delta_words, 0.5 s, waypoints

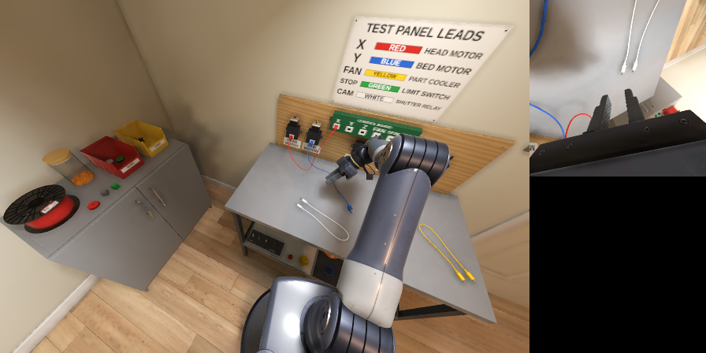R 289 607 514, -62 78 -7, -29 -31 -91, 26. Base. Camera 1537, 0 75 66, 100 0 0

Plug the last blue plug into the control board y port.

R right 38 down 21 near 35 tipnear 24 cw 13 tipright 19
